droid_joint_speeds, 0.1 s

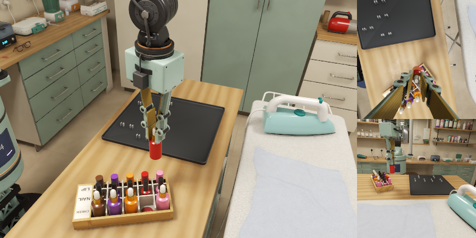R joints -2 29 111 2 40 -70, 718 35 218, 0 2 -100, 95 -31 -1, 20. Torso joints 148. Camera 956 -569 729, -22 78 -58, 95 30 4

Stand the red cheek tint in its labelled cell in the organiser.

[0.32, -0.01, -0.09, -0.01, 0.10, -0.31, 0.92, 0.000]
